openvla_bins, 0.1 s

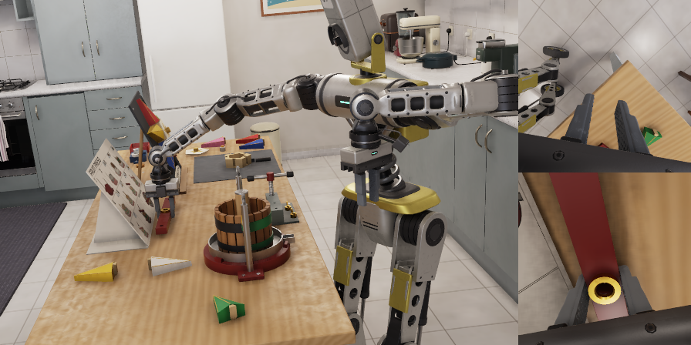R -320 144 2198, 9 95 30, 100 -9 1, 36. L 239 56 1405, 8 95 29, -80 24 -55, 27. Base. Camera 776, -8 -95 -29

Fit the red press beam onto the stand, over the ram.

129 112 120 128 128 128 60 128 128 128 128 128 128 63 128 128 128
